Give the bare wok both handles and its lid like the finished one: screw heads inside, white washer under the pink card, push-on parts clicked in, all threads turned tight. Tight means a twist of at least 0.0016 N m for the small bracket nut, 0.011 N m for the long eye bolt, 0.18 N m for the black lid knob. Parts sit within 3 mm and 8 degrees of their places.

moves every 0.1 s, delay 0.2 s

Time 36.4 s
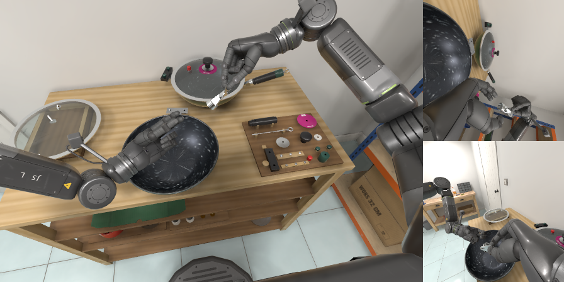C552 R509575350456569442414486549000t515543624i516553625m506545563r490543556l478541551e597576312 L479590336582452530497443418042t515482624i524425625m507425625r490460566l479461560e391544288 E490552

R490496493504495505500
R495497496503498503500t502512495i503487494
hold
hold
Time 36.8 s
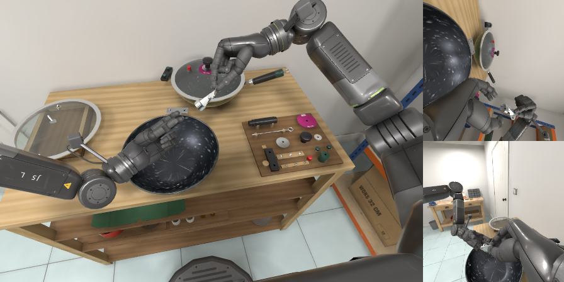C552 R504573347455569444412475539000t515543624i517553625m506545563r490543556l478541551e593579313 L479590336582452530497443418042t515482624i524425625m507425625r490460566l479461560e391544288 E490552

hold
hold
hold
hold
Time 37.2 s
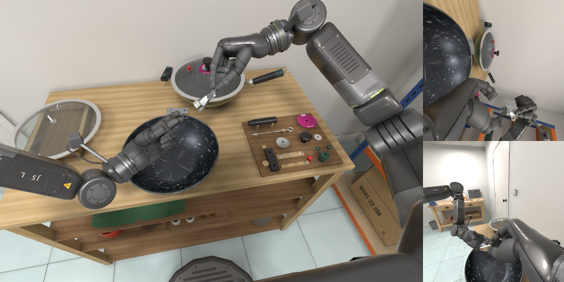C552 R504573347455569444412474539000t516543624i519553625m506545563r490543556l478541551e593579313 L479590336582452530497443418042t515482624i524425625m507425625r490460566l479461560e391544288 E490552

hold
hold
hold
hold
R500500498
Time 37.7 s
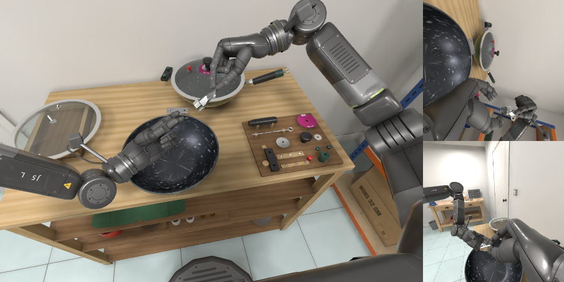C552 R504573347455569444412474539000t516543624i519553625m506545563r490543556l478541551e593579313 L479590336582452530497443418042t515482624i524425625m507425625r490460566l479461560e391544288 E490552

hold
hold
hold
L502498499502498500500e500508500
Rt503512496 L505498500505496500500e499513501
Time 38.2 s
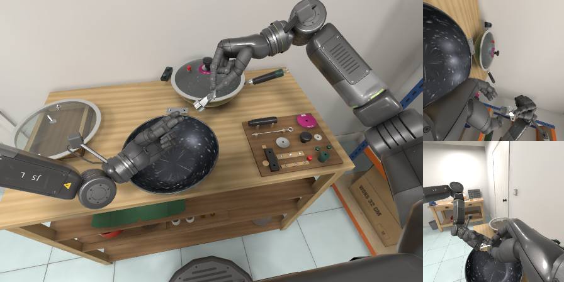C552 R504574347455569444412474539000t516543624i519553625m506545563r490543556l478541551e593579313 L479590336582452530497443418042t515482624i524425625m507425625r490460566l479461560e391544288 E490552

L507497501508495500500e500521501
L510497502510493499500e503528503
L511496502511492499500e505531503
R500499499 L511496502511492499500e506532502
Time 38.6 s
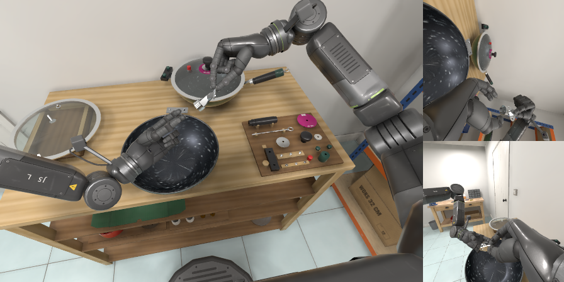C552 R504573347455569444412474539000t516543624i519553625m506545563r490543556l478541551e593579313 L481589337581450531501448414042t515482624i524425625m507425625r490460566l479461560e391549288 E490552

L511497502511492500500e506532501
L511496502510493500500e508529501
L512494503508495499500e508524501
L512492504505496499500e509515503
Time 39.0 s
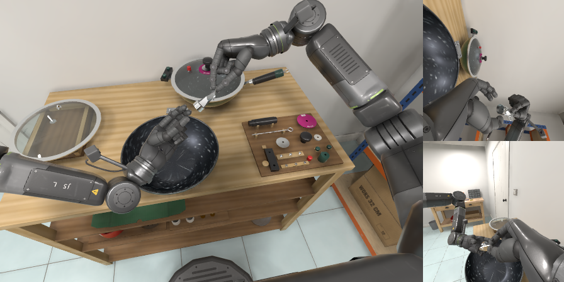C551 R505572353455569444412474539000t516543624i519553625m506545563r490543556l478541551e594578319 L486586344577444532511462408042t515482624i524425625m507425625r490460566l479461560e394561294 E490552

L511492504
L509493503
L506493501
L504495500
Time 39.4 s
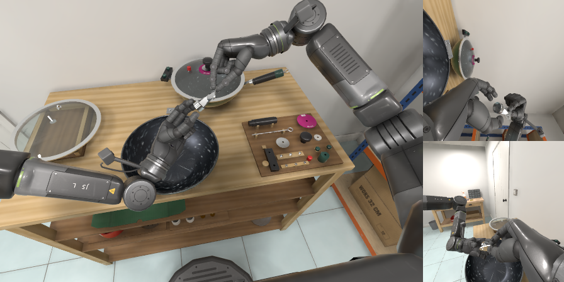C552 R504574347455569444412474539000t516543624i519553625m506545563r490543556l478541551e593579313 L490586340575441532516470406042t515482624i524425625m507425625r490460566l479461560e396569290 E490552

L502497499
Rt504512495
hold
hold
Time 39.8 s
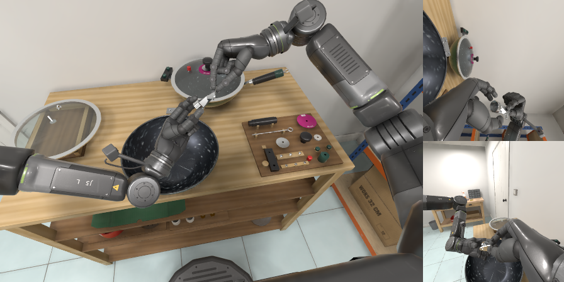C552 R504574347455569444412474539000t516543624i519553625m506545563r490543556l478541551e593579313 L492584341575441532516469406042t515482624i524425625m507425625r490460566l479461560e398569291 E490552

Lt500496500i500505500m500505500
hold
Lt500496500i500505500m500505500
Lt500497500i500505500m500505500
